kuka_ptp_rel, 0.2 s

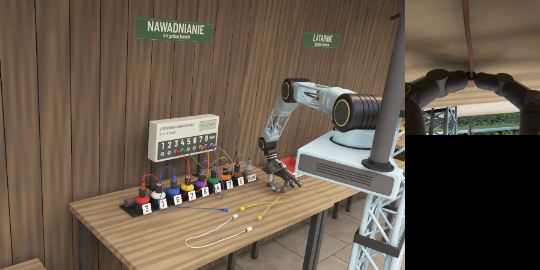R joints 44 86 -3 59 -13 63 79, 490 -530 14, -50 13 -86, -40 -91 9, 7, tips 0 -18 157, 30 115 165, 0 13 159, -30 113 167. Torso joints 776. Camera -219 1374 868, 53 -80 -28, -82 -57 8

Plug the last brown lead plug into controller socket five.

PTP_REL {A1 -0.08, A2 -2.10, A3 -0.18, A4 2.13, A5 0.15, A6 -0.06, A7 -0.18}
GRIP(0.0)
SET_index({index_x 0.0, index_y -5.0, index_z 2.7})
SET_ring({ring_x 0.0, ring_y -4.7, ring_z 2.4})
